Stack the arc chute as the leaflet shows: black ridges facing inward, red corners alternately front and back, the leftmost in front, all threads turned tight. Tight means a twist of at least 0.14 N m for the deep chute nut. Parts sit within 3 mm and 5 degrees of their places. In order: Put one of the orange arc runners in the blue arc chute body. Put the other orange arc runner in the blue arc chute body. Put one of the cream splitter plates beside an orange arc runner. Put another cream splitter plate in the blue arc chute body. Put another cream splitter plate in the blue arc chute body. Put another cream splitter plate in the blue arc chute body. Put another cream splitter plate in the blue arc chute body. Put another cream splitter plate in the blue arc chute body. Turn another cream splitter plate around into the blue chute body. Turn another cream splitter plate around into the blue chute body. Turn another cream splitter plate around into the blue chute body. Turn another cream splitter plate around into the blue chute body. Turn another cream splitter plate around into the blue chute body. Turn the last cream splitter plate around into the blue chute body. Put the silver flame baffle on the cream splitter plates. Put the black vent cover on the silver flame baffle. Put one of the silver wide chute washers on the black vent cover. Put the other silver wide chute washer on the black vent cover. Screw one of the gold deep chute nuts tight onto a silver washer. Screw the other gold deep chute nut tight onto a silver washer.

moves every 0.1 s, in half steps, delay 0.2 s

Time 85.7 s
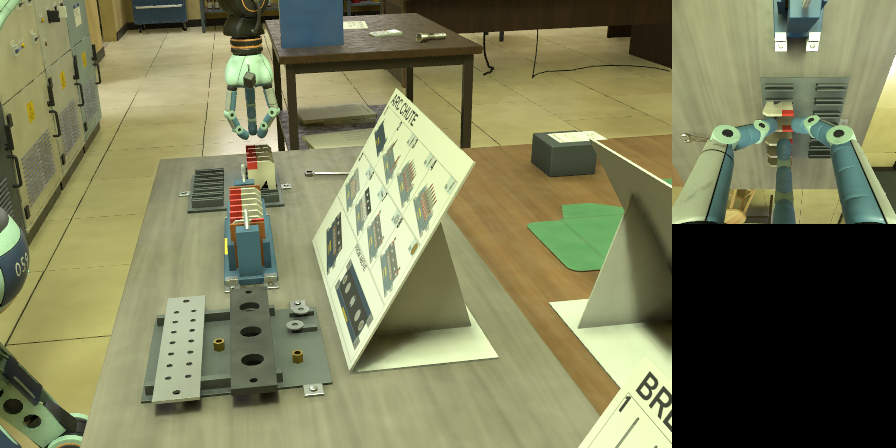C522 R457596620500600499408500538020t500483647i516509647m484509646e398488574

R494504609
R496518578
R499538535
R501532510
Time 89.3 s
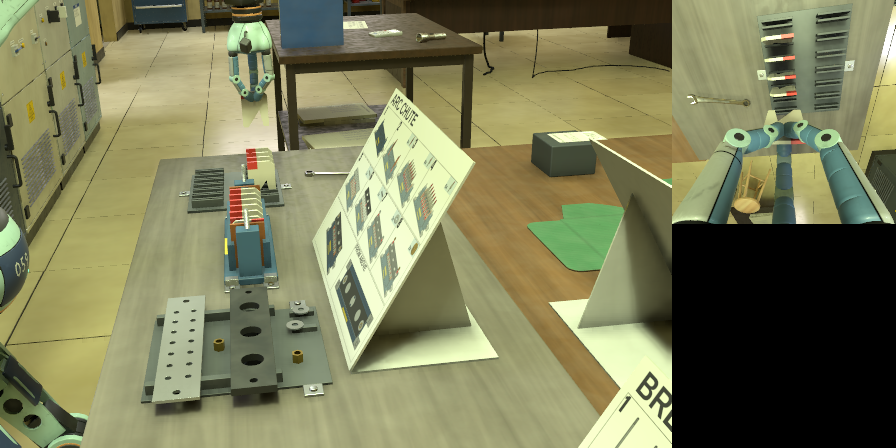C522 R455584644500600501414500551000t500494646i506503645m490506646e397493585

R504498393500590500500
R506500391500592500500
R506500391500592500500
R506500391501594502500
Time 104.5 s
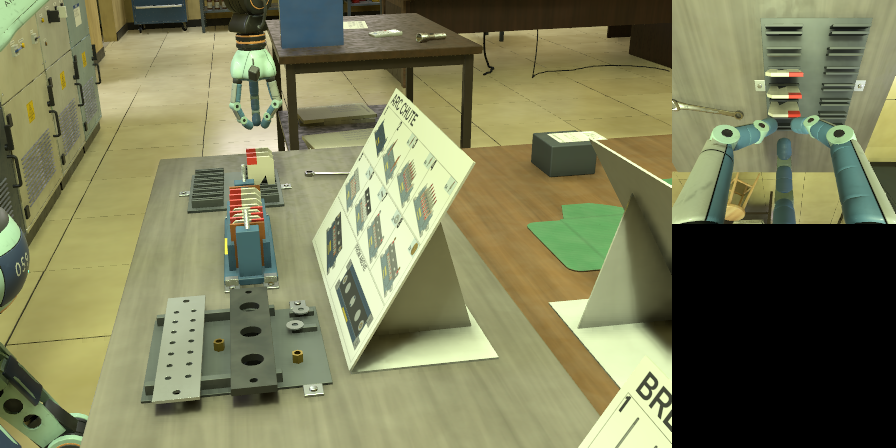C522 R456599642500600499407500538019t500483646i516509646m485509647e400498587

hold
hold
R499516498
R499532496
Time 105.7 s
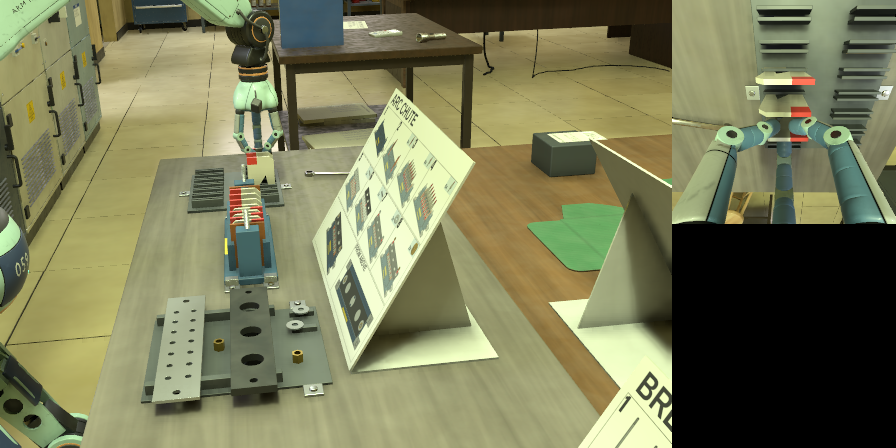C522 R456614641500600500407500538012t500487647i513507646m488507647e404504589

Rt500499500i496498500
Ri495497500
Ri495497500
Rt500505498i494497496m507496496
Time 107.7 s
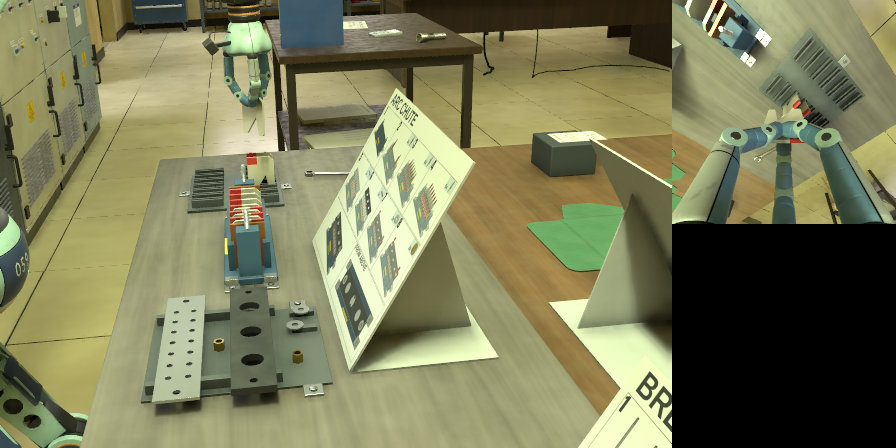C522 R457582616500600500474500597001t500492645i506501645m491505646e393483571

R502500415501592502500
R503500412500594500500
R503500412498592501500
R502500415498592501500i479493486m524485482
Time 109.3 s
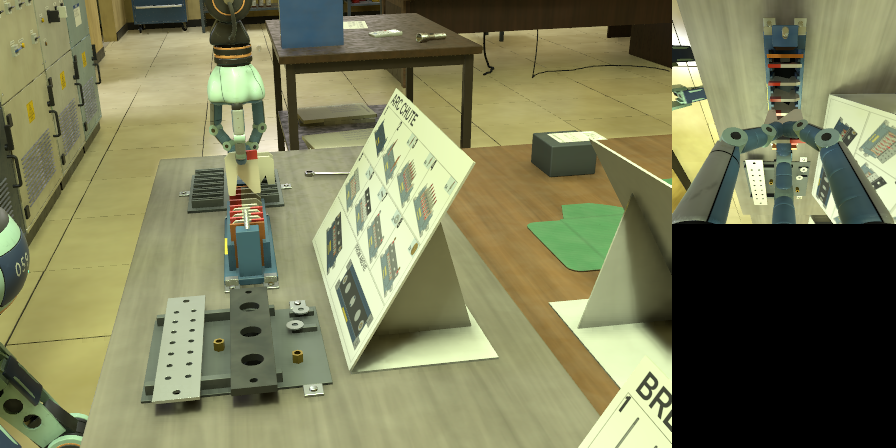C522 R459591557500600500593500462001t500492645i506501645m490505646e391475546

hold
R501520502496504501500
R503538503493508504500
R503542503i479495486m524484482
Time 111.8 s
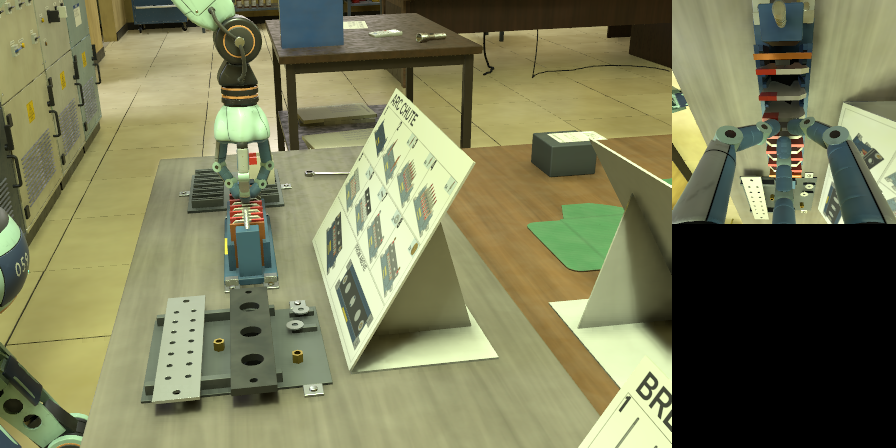C522 R459607557498600496592501460014t500485646i513507646m486508646e401482549

R499460565505500497500
R498476594504498499500t500499500
R500492608
R499500612
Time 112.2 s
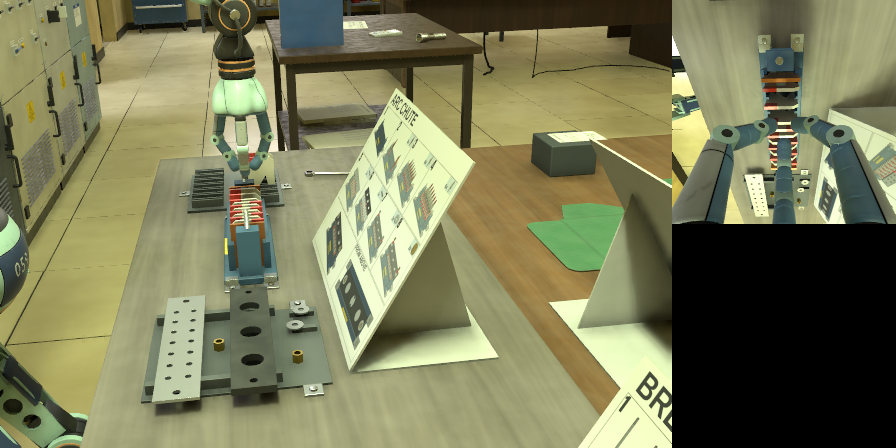C522 R459597567500600500592500460020t500483646i516509647m485509647e395478550

R499502612
R501500612
R500500614502498499500
R500500614
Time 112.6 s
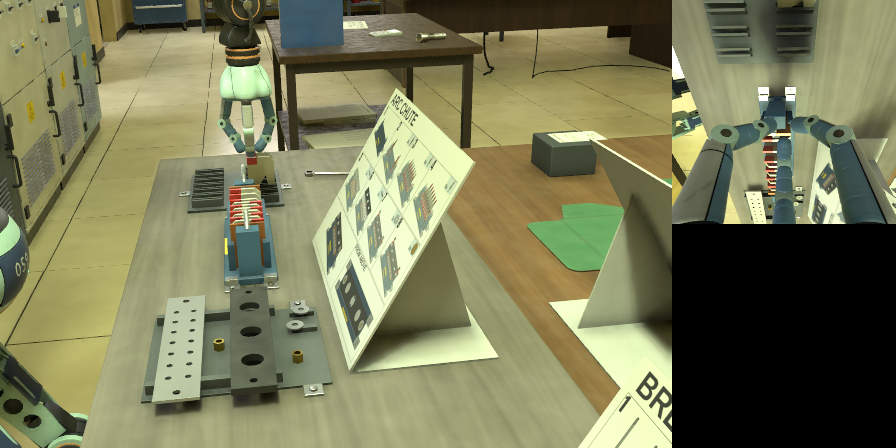C522 R459596592500600499592500461020t500482646i516509647m485509647e396481560

R501500610
R500504606502498499500
R498512594
R501526556
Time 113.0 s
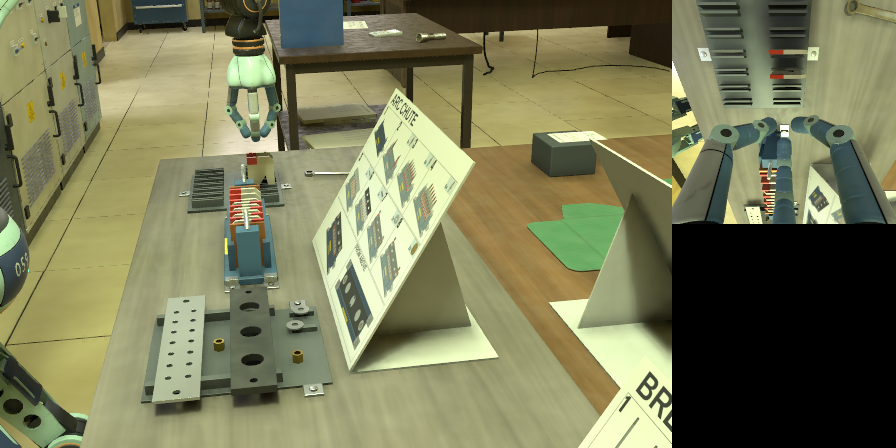C522 R458596616500600500592500462020t500482646i516509647m485509647e398487571

R501536518
R501526502
hold
hold
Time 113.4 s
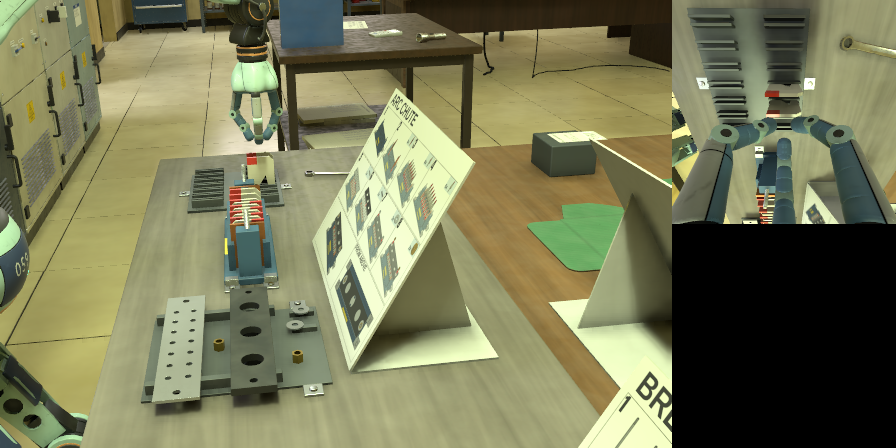C522 R458602627500600500593500462020t500482646i516509647m485509647e401493579

hold
R499516502
R499532504
R499538504
R501534504
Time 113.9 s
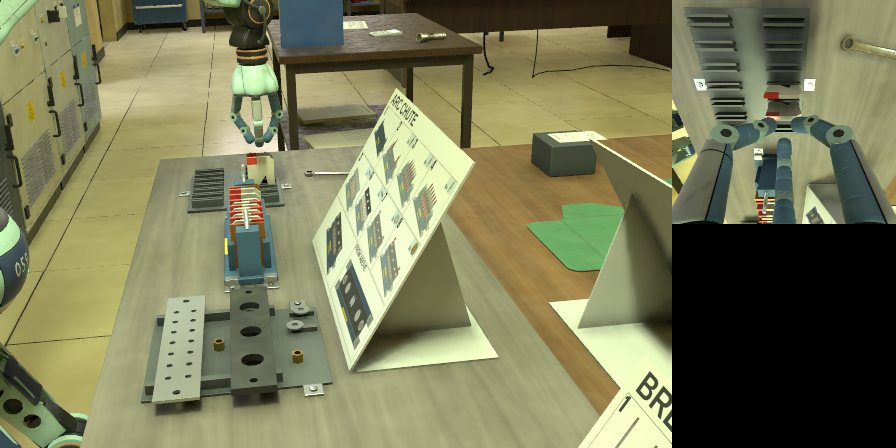C522 R458604627500600500593500462020t500482646i516509647m485509647e402494579

R501530502
R500526500t500505500i495498500m505497500
R500518500
R500510500t500505500i495497499m505497499
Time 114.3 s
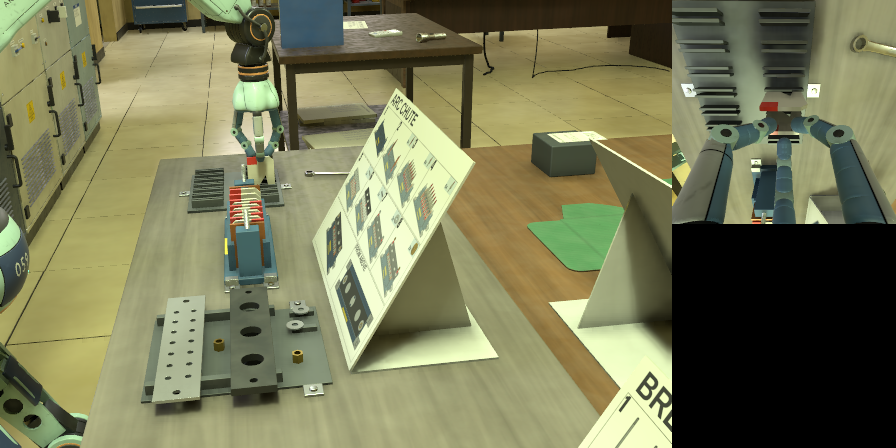C522 R458612628500600500593500462020t500482646i516509647m485509647e404498582

Rt500505500i495497499m505497499
Rt500505500i495497500m501499500
Rt500505500i500501500
Rt500506500i501501500
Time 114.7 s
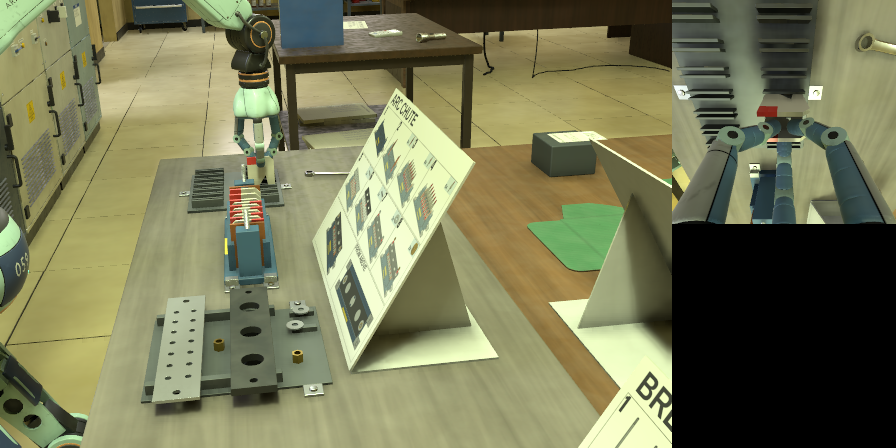C522 R458614628500600500593500462009t500488647i511506646m489507647e405499582

Rt500506499
Rt500507496i490494495m511493494
R500498500t500512491i481489488m520488487
R500480500t500517488i476486483m526484481
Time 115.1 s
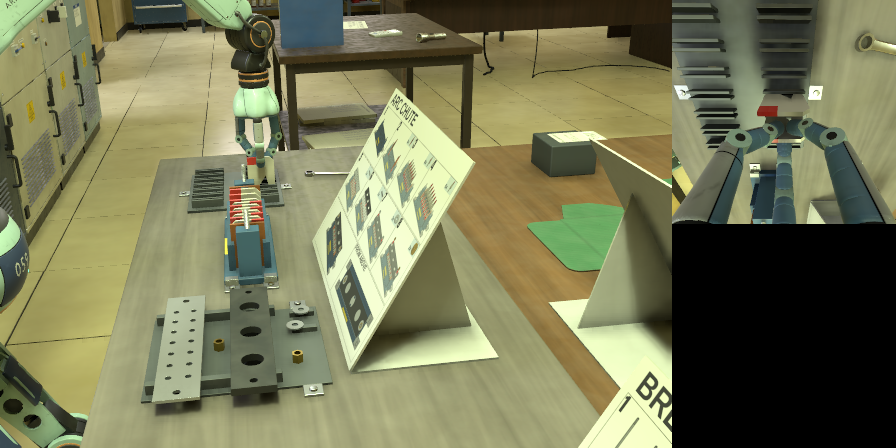C522 R458614628500600500593500462007t500492648i511506647m488507648e405499582

R500456500
R500430500m524485482
R500412500i479490485
R499406496498494501500
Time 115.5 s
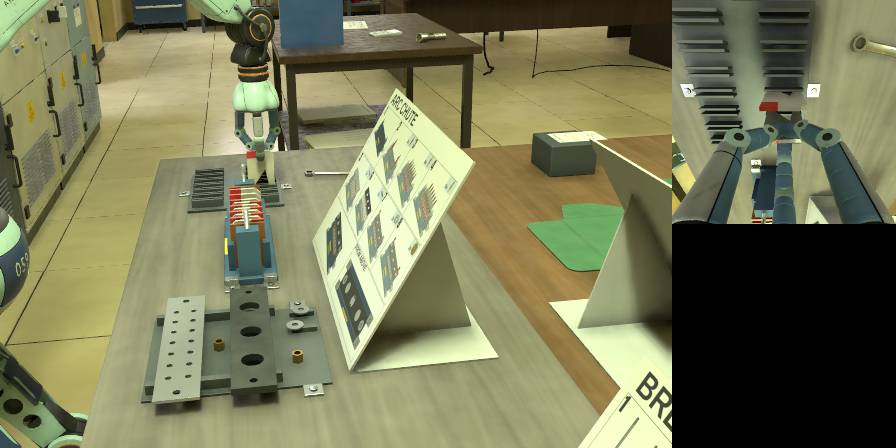C522 R458609628500600500593500462000t500493646i506502644m491506647e403497581

R500410492498488501500
R500432484500478500500
R498456471500464500500
R499472457498444501500
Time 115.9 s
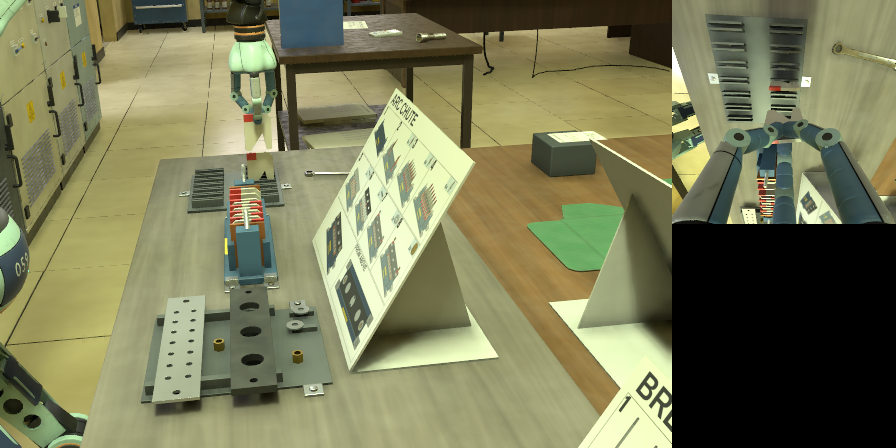C522 R458589627501600500594500467000t500493646i506502645m491506647e397488576

R500482446498426501500
R500492438499414502500
R501498435498408501500
R501500434498408501500
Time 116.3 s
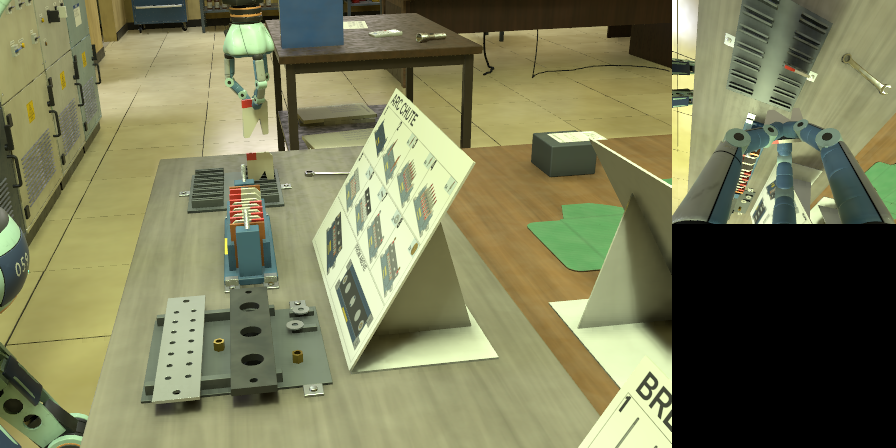C522 R458582618501600500600499508000t500493646i506502644m491506647e394483570

R498500432498408501500
R498500432498406501500
R500498432498404501500
R501500434498404501500
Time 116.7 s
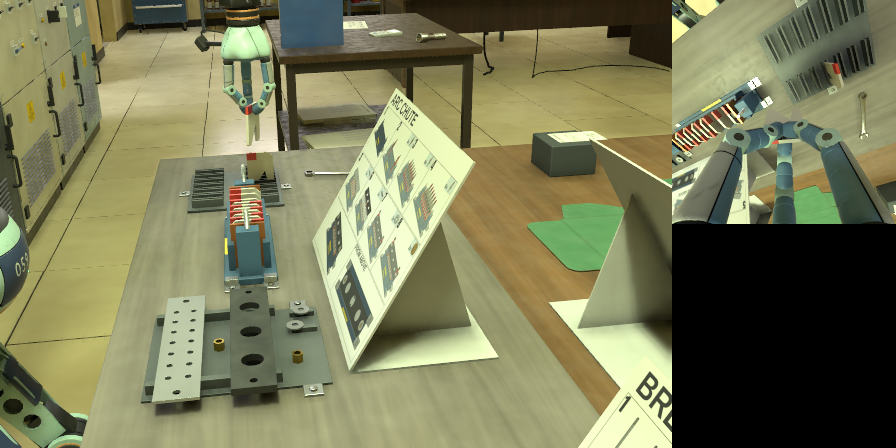C522 R458582603500600500571500570000t500493646i506502644m491506647e392479563

R501500434498404501500
R500500432498406501500
R498500432498406501500
R499500434498406501500
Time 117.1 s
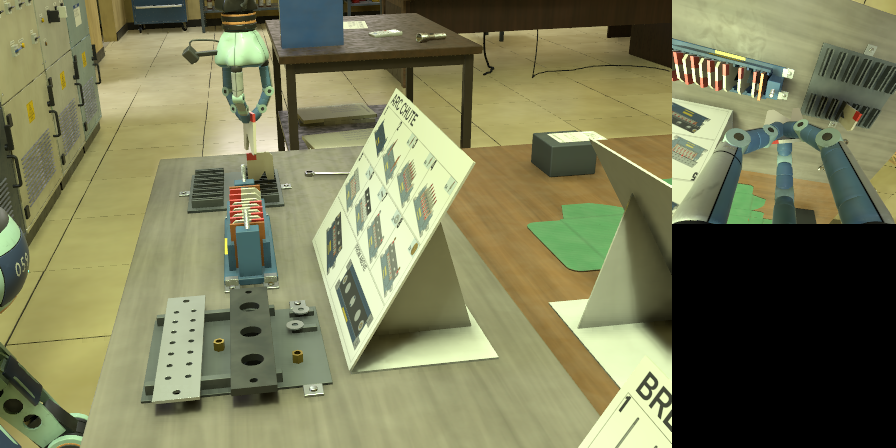C522 R458582588500600500506500600000t500493646i506502644m491506647e389476557

R501498434500408500500
R501500434500410500500
R500504438498414499500
R498518455498434499500
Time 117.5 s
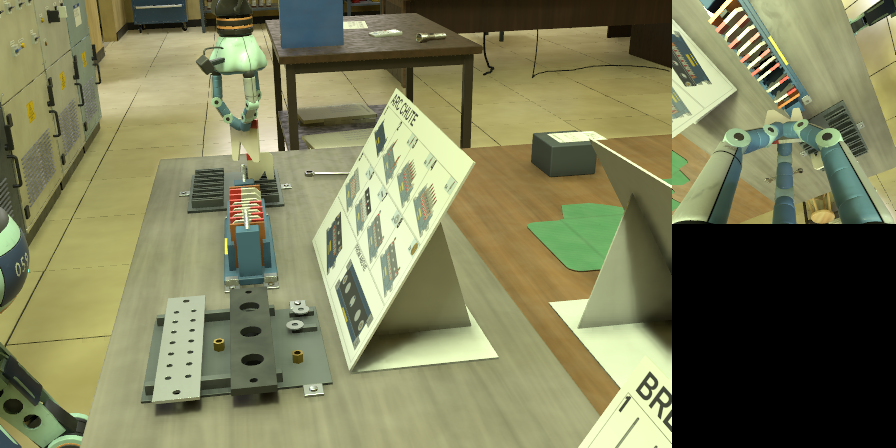C522 R458582573500600501440499580000t500493646i506502645m491506647e387473551

R498532469498456501500
R500542485498478501500
R501542496
R500528500
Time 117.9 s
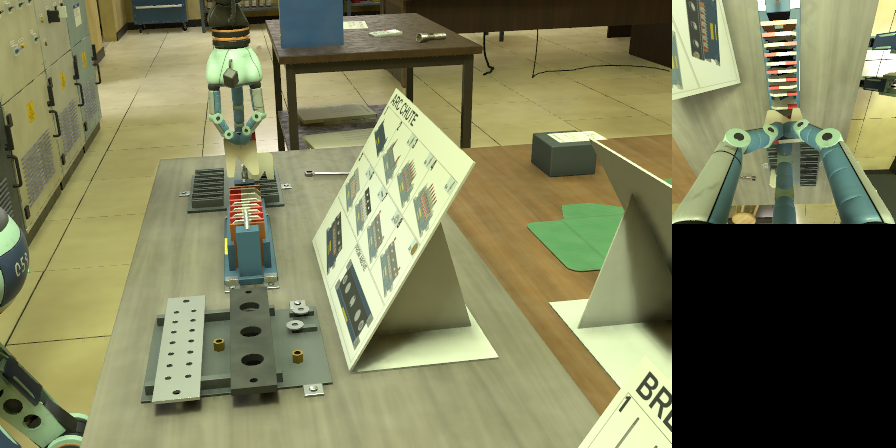C522 R458586563500600500408500540000t500493646i506502644m491506647e388473548

hold
hold
hold
R502518499507508502500
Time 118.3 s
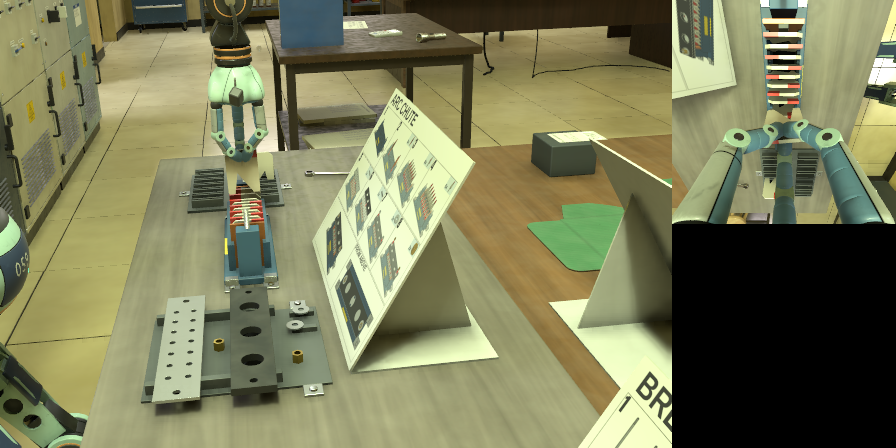C522 R458592562500600500407500538000t500493646i506502644m491506647e391475548

R503538497512516505500
R503542497507512504500
R500536500
R498528501
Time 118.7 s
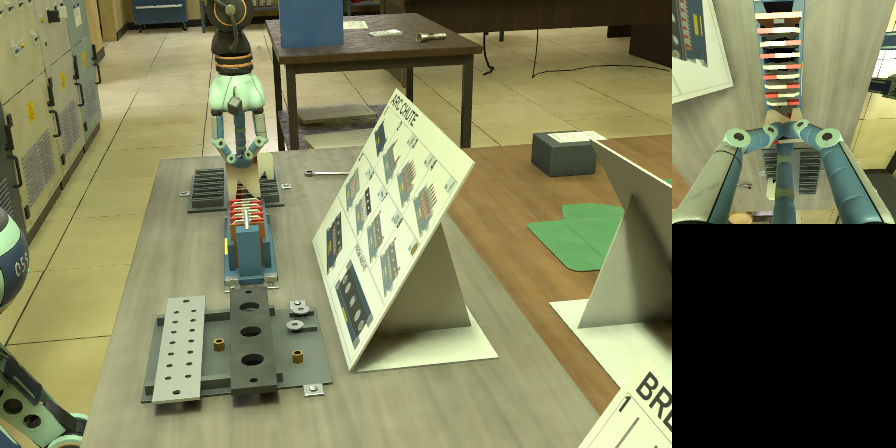C522 R459596562498600504410497543000t500493646i506502645m491506647e394477548

R498522501
R500512500
hold
hold
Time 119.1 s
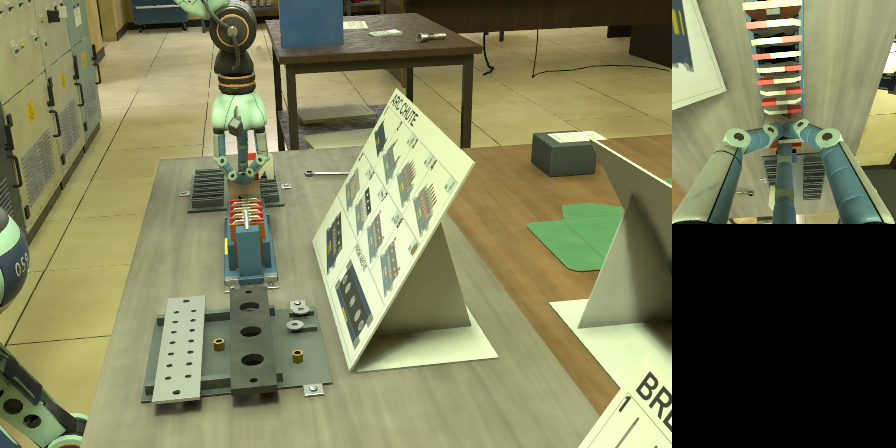C522 R459603562497600505411495545000t500493646i506502644m491506647e398480548

R500516500
R501530502499500502500t500513492i484492489m518489488
R502524501t500505498i494497497m507496497
R502508499t500499500i501500500m499500500
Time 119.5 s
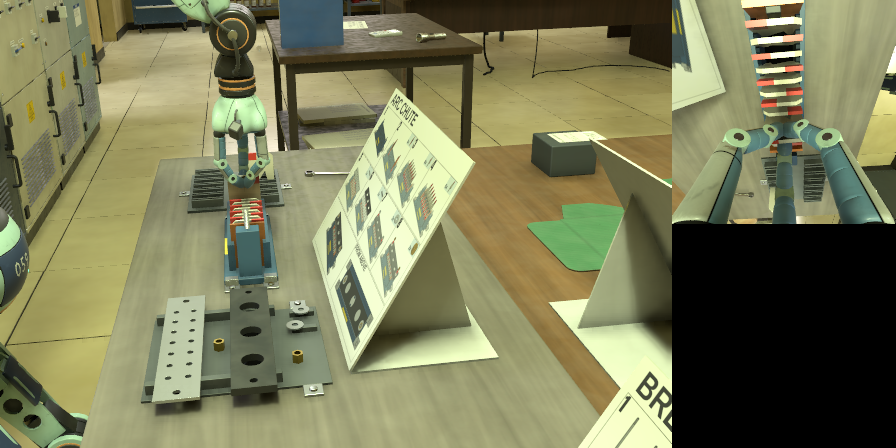C522 R458604562498600505411496545000t500493646i506502644m491506647e399480548

Rt500497500i503502500m497501500
Rt500496499i503502499m497502499
hold
Ri501501500
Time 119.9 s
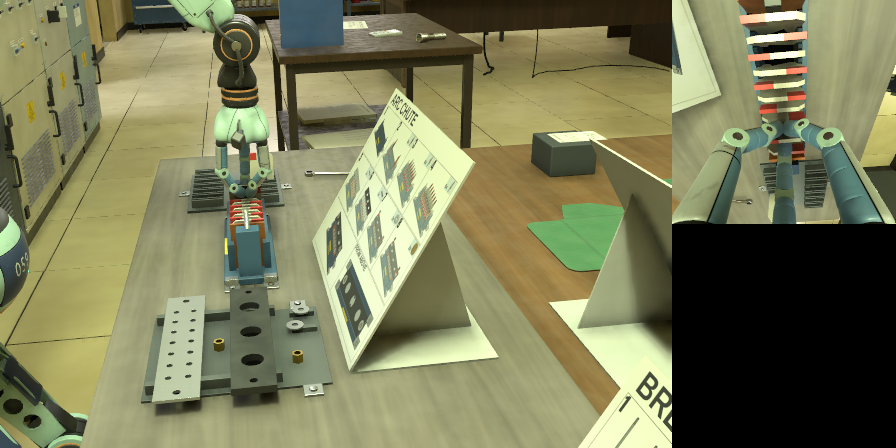C522 R459608562496600504411495545005t500491646i508502645m488508647e401482549

Rt500498500i502502501m500499500
Rt500498501i502503502
R500496500t500495501i505504502m498500500
R500472500498500499500i505504501
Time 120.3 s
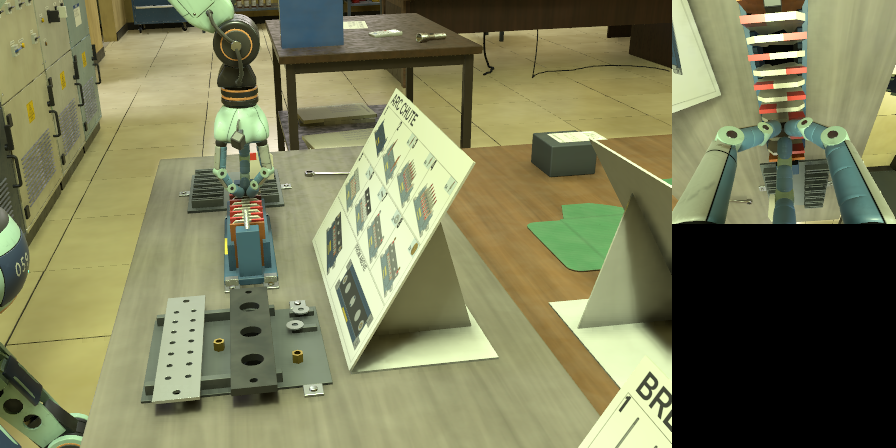C522 R459608562496600504411495545010t500487646i510504645m487509646e401482549

R498450509495500495500
R497448542495500495500
R498462575495498497500t500499500
R500480599498496499500
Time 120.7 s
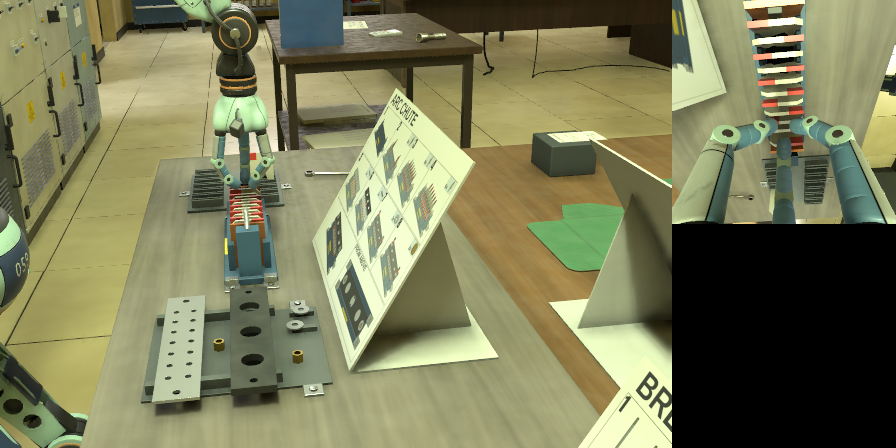C522 R459602563498600502411497545018t500483647i515508646m485509646e397479549

R501494612499496498500
R500500614500496500500
R498500616
R498500616502496499500
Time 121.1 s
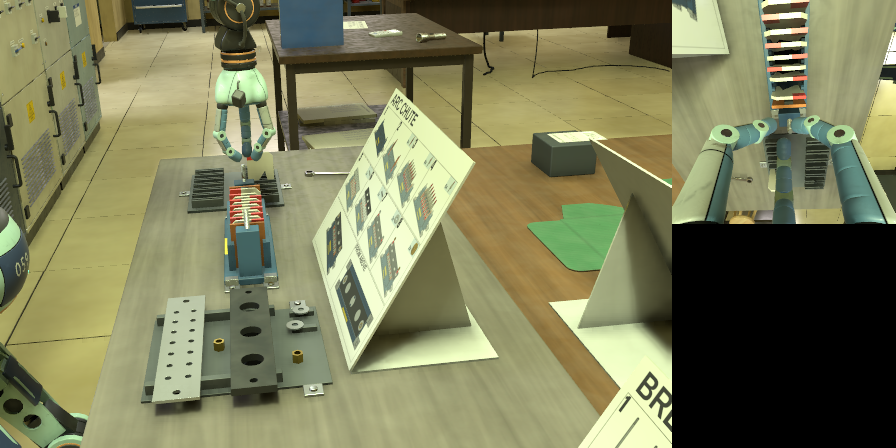C522 R458596583500600500410500543020t500482647i516509646m485509646e395479557

R500500614502496499500
R499500612502496499500
R500502614502496499500
R499504610
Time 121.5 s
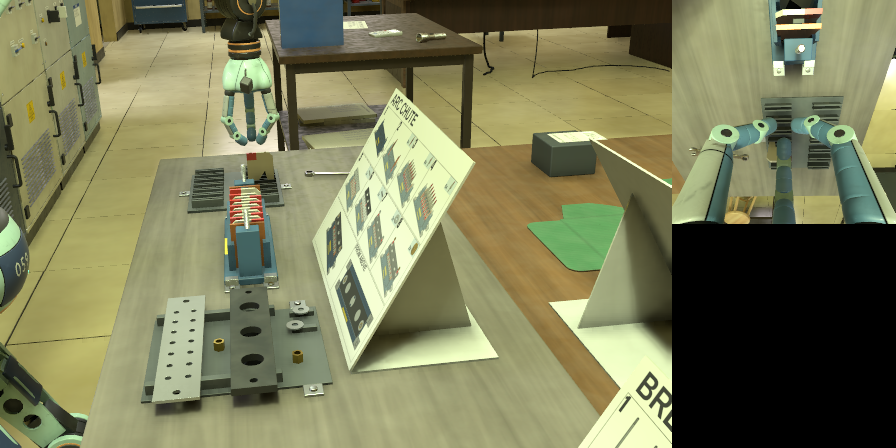C522 R457596608500600499408500540020t500482647i516509646m485509646e397485569

R498510594502498499500
R501526556
R501538520
R501524504
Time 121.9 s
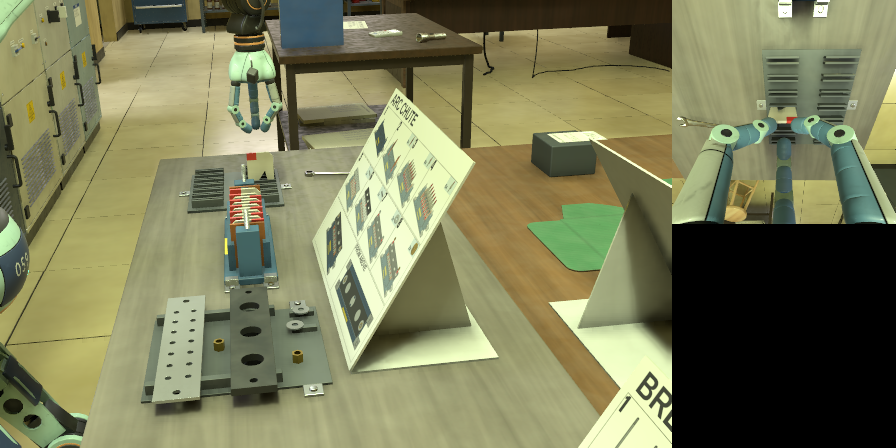C522 R457597632500600499408501538020t500482647i516509646m485509646e399493581

R500508500
R499500498500498500500
R499500498
R500500500
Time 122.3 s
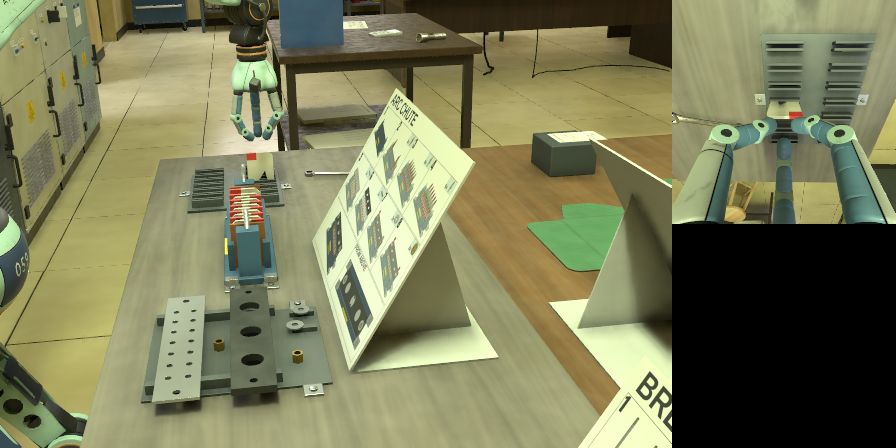C522 R457603635500600500407500538020t500482647i516509646m485509646e401496583

R500504500
R501518498
R501530496
R501536496
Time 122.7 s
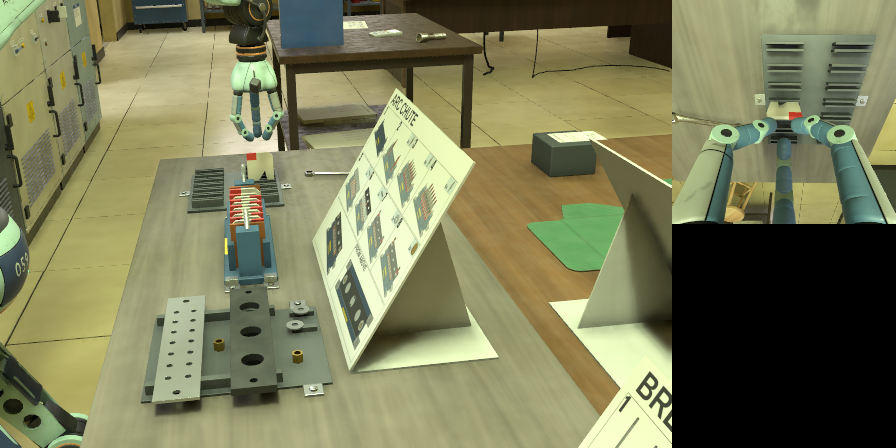C522 R457603635500600500407500537020t500482647i516509646m485509646e401496583

R501536498
R499532498
R500526500t500505500i496498500m504498500
R500516500
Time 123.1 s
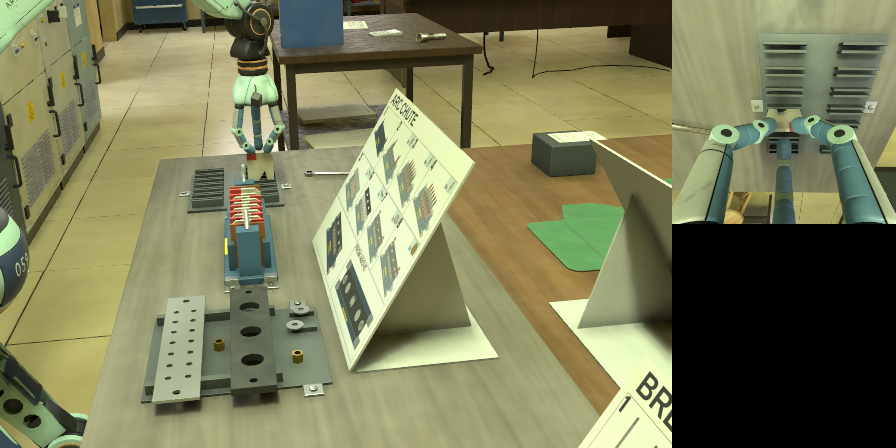C522 R457610634500600500407500537020t500482647i516509646m485509646e403499585

R500510500t500505500m504498500
Rt500505500i496498500m504497500
Rt500505500i496498500m504497500
Rt500501500i496498500m500500499
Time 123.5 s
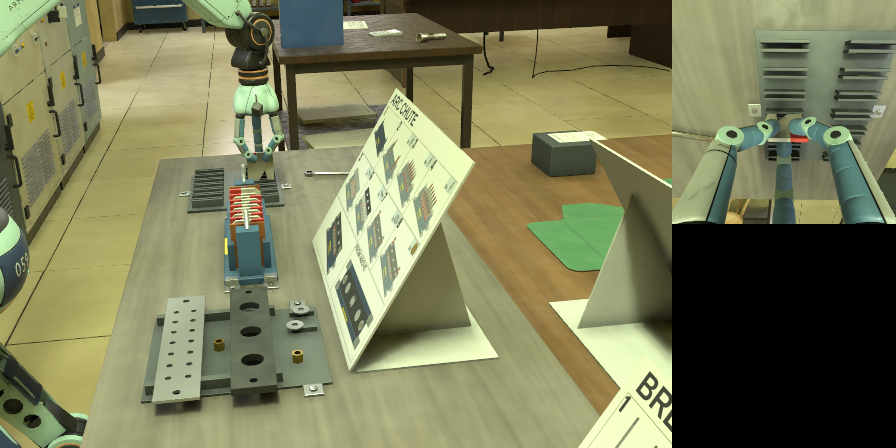C522 R457614634500600500407500537012t500487647i512507646m488507647e404501585

Ri496498500m500500499
Rt500499499i495497500
Ri495497500
R500494500t500506497i493496495m508496496
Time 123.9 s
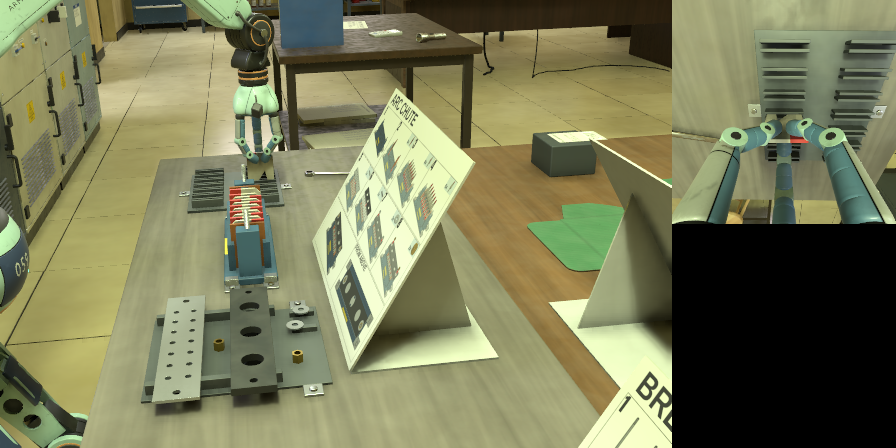C522 R457614634500600500407500537008t500489647i509505647m488507647e404501585

R500476500t500514494i485492489m517491490
R500452500t500519490i479489482m524486483
R499430498t500517490i479489483
R499412498500502500500m523486483
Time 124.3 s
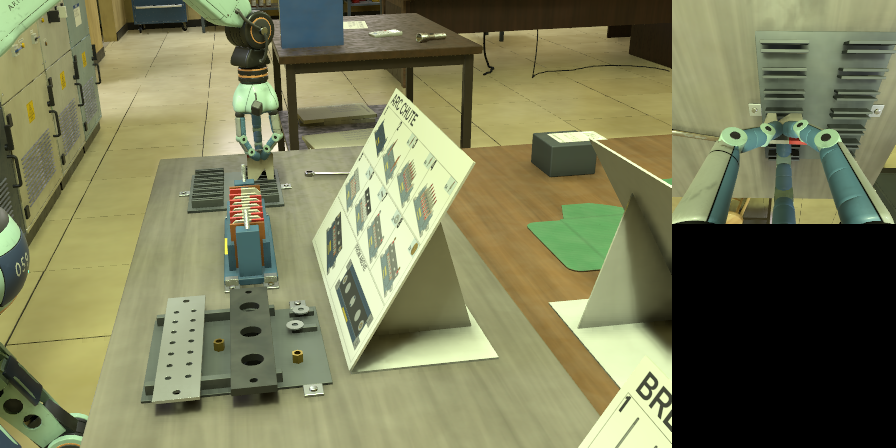C522 R457612634500600500407500537002t500492645i506502646m489506646e404500585

R499406496501506502500
R500412492501512502500m523487484
R502432483500524500500
R500458471498538501500
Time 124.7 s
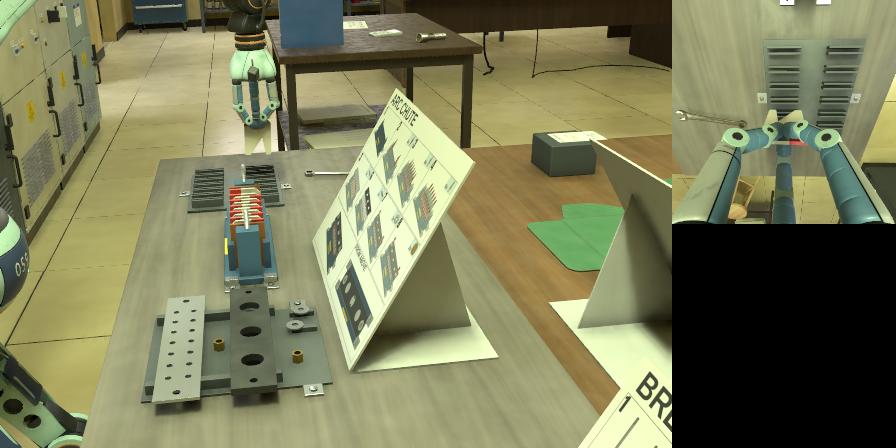C522 R457594633500600500408500539000t500493645i505502645m490506646e399492581

R499474459498558501500
R499482449500576500500
R498490440501586502500
R499496434501592502500
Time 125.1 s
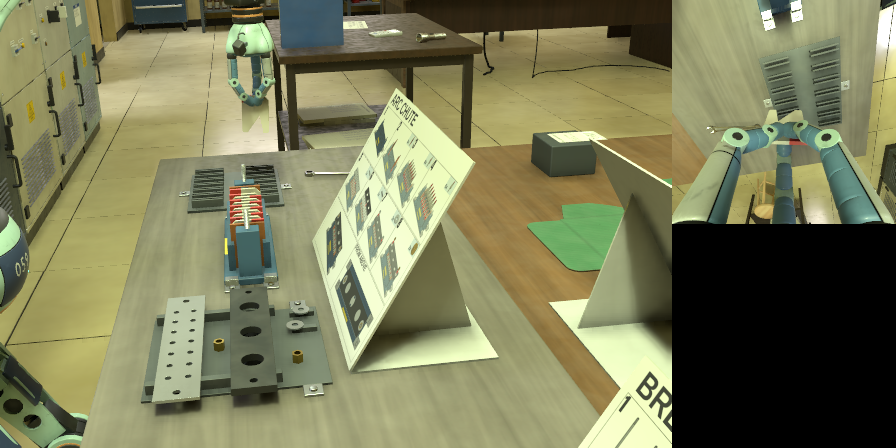C522 R457583627500600500423500564000t500493645i505502645m490506646e395486575

R501500434500594500500
R499500436500594500500
R499500436500594500500
R499500434500596500500
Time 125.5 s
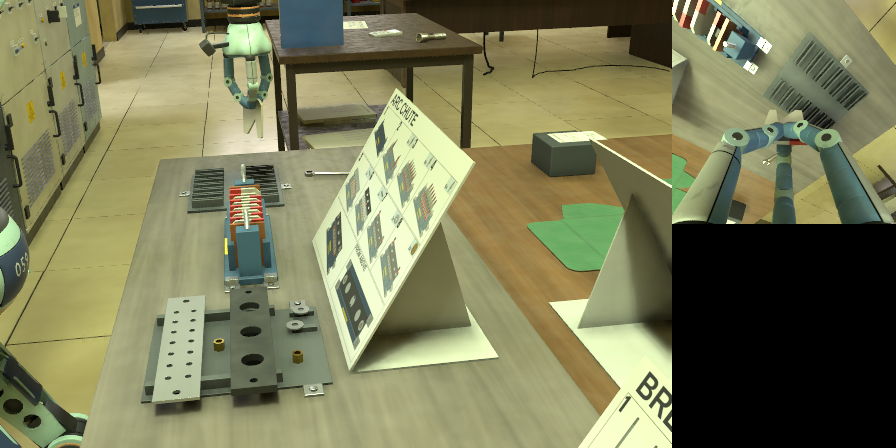C522 R457582613500600500482500598000t500493645i505502645m490506646e393481568

R499500434500594500500
R499500434500594500500
R499500436500594500500
R499500436501596502500
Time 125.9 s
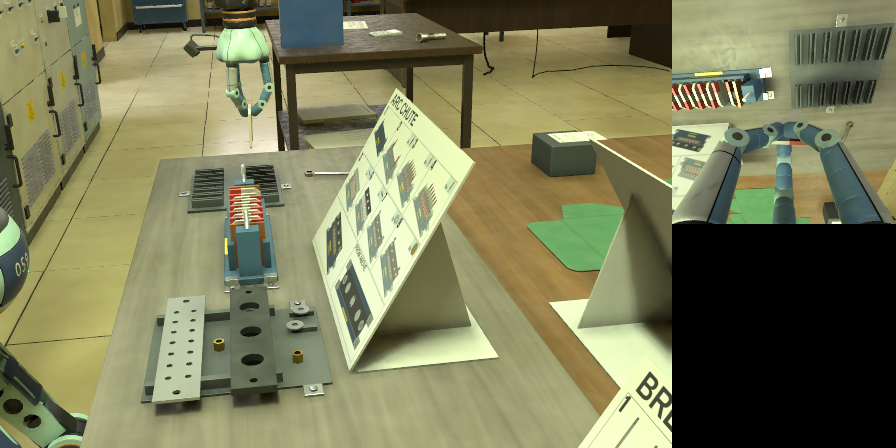C522 R457582599500600500552499586000t500493645i505502645m490506646e390477561

R499500434501594502500
R499500434498594501500
R500500438498592501500
R499506444500582500500
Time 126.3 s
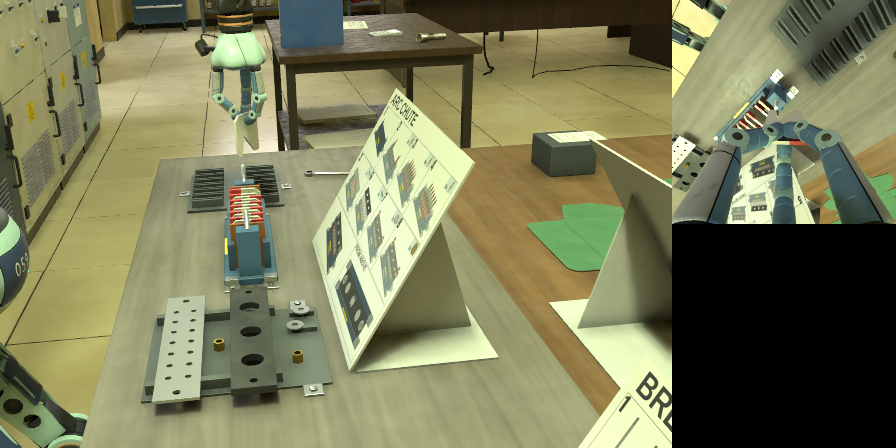C522 R457582585500600501595500531000t500493645i505502645m490506646e388474555

R499520457500562500500
R501532473500540500500
R501542487500520500500
R501542498
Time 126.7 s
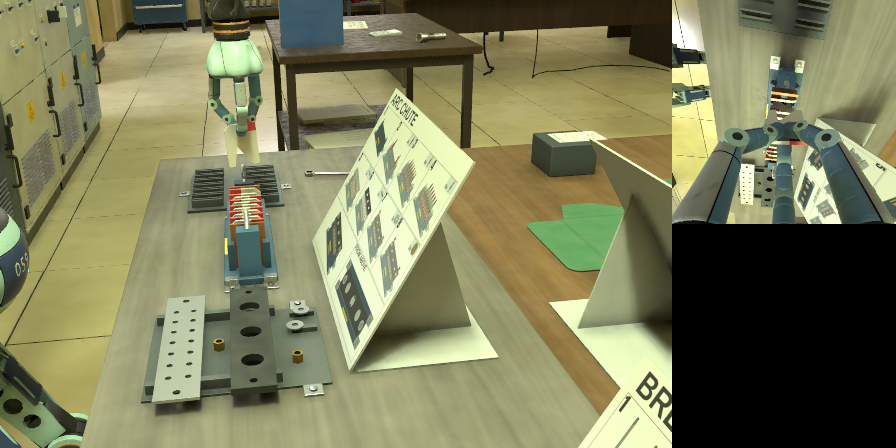C522 R457584572500600501596500471000t500493645i505502645m490506646e387473551

R500524500
hold
hold
R500500500
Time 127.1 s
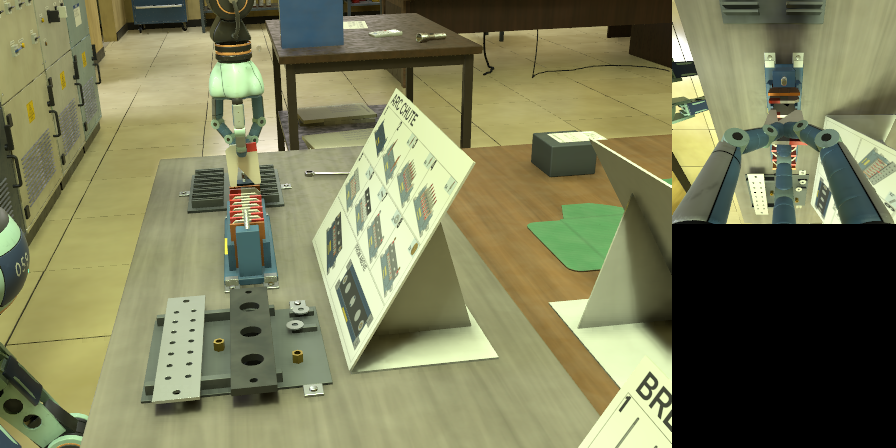C522 R457592571500600501593501462000t500493645i505502645m490506646e391476551

R501506502498500501500
R501522504493500504500
R503536505490500509500
R503538503
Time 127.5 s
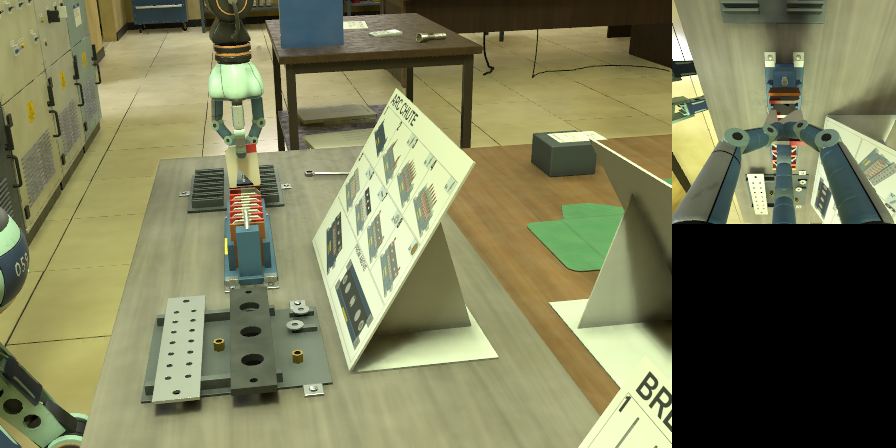C522 R457592571500600500593500462000t500493645i505502645m490506646e391476552

R501534502
R498528501
R500520500
R502510499
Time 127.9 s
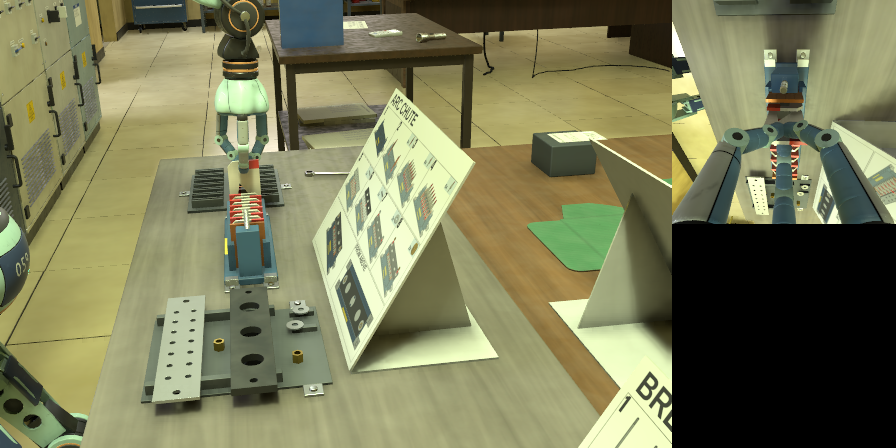C522 R458600572495600495592502462000t500493645i505502645m490506646e397480554

hold
hold
R498502501
R499516498
